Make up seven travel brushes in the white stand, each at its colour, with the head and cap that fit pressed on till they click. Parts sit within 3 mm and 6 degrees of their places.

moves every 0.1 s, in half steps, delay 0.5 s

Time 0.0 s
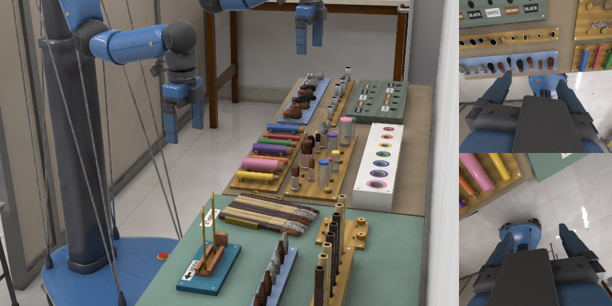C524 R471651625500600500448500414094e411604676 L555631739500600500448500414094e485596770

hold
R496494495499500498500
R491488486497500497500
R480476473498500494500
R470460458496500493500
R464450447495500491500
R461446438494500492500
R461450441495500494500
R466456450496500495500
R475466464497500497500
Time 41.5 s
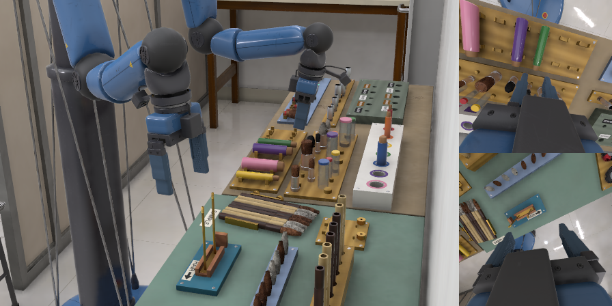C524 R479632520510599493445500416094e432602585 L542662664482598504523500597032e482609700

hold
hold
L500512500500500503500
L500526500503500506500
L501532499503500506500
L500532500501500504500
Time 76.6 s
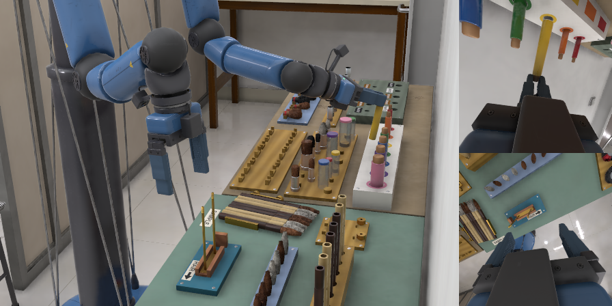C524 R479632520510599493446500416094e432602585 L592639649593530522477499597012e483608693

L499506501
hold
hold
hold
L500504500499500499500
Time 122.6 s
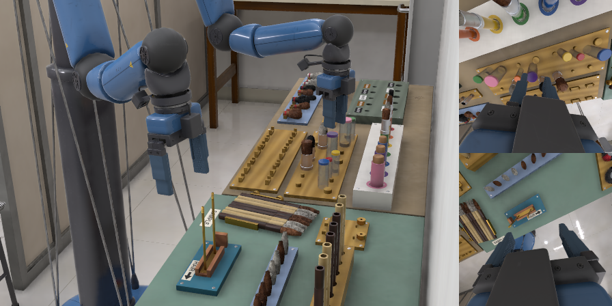C524 R479632520510599493445500416094e432602585 L560655646501600500429500430033e493606691

L497510500
L500506500
hold
hold
L500512500
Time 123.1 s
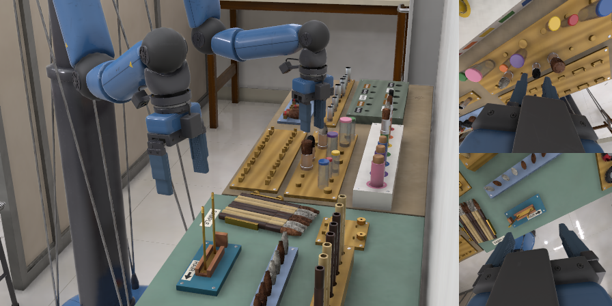C524 R479632520510599493446500416094e432602585 L548658649500600500418500443033e484609696

L500528500
L500542500
L500550500
L500546500
L499538501
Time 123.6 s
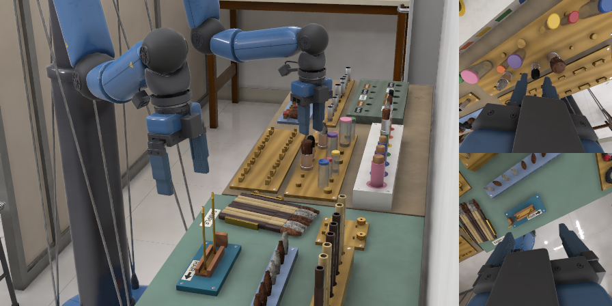C524 R479632520510599493446500416094e432602585 L548660649500600500417500444033e484609696

L499528501
L500520500500500500467
L500512500
L500508500
hold
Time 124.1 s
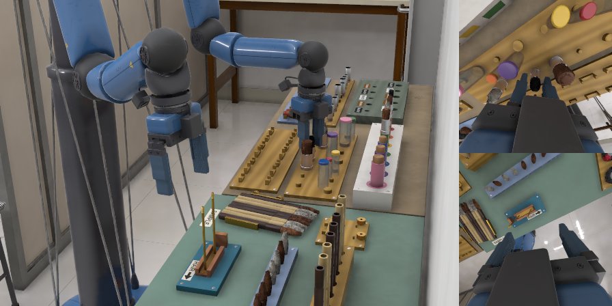C524 R479632520510599493446500416094e432602585 L548671649500600500417500444033e484609696

hold
hold
hold
hold
L500484500
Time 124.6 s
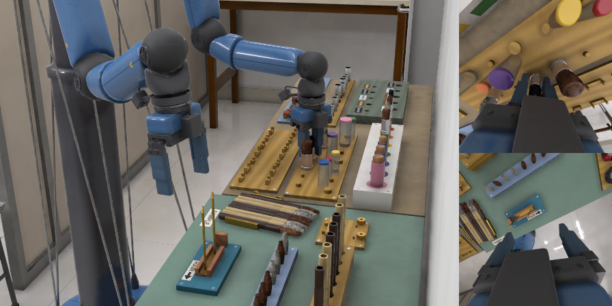C524 R479632520510599493446500416094e432602585 L548676649500600500417500444024e484609696

L500464500500498500500
L503440497500494500500
L510420493500488500500
L521410487501486501500
L532412479501484501500
L551428465500484500500
L569450454500484500500
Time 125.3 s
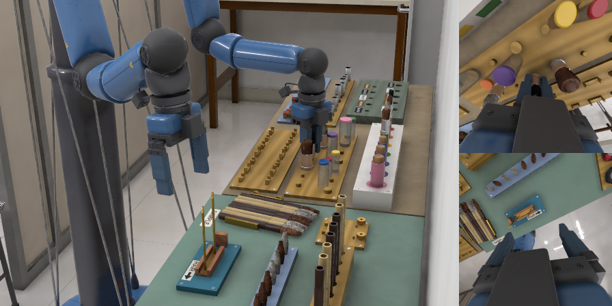C524 R479632520510599493446500416094e432602585 L548673649500600500418500443020e484609696

L579470448500484500500
L582484445500484500500
L582490445500484500500
L579492448499486499500
L568496455499488499500
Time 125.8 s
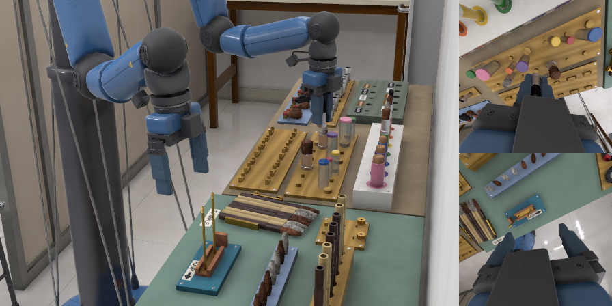C524 R479632520510599493446500416094e432602585 L555650644500600500426500433020e492606690

L556500463499490499500
L538508474499492499500
L524512484
L510514493
L501510499
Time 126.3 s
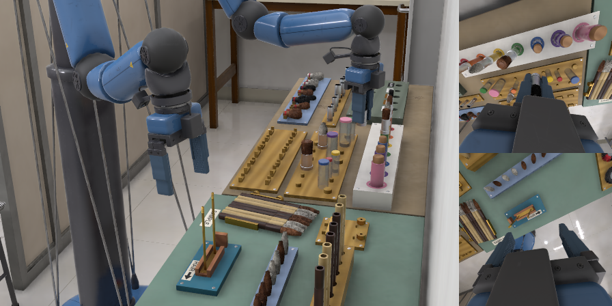C524 R479632520510599493445500416094e432602585 L578646629499600500437500423020e513593675

hold
hold
L500500500
hold
hold
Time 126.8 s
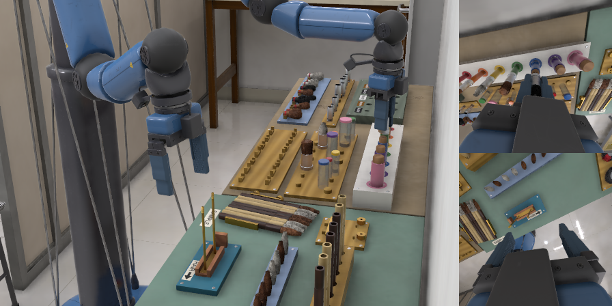C524 R479632520510599493446500416094e432602585 L587648623500600500441500419020e522583669

L500504500
L500508500500498500500
L500514500
L499520501
L499526501
L497530503
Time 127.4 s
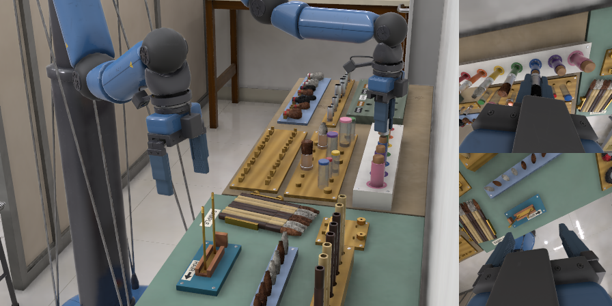C524 R479632520510599493446500416094e432602585 L587649623500600500441500419020e522583669

L496538504
L494544505
L494548505
L494550505
L494544505
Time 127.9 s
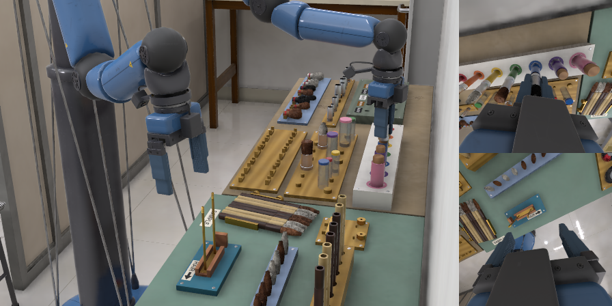C524 R479632520510599493446500416094e432602585 L587653623500600500442500419020e523582669

hold
hold
L496530504
L499516501
L500502500
